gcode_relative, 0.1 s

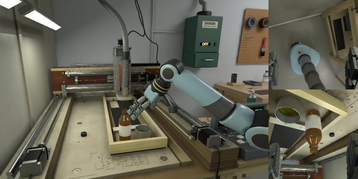R 565 -379 1052, 56 -14 -82, 25 97 0, 104. L 294 327 1327, 35 -8 -93, 44 -86 24, 104. Camera 256 210 1319, 49 -83 -25, -86 -51 1

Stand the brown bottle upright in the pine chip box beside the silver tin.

M2
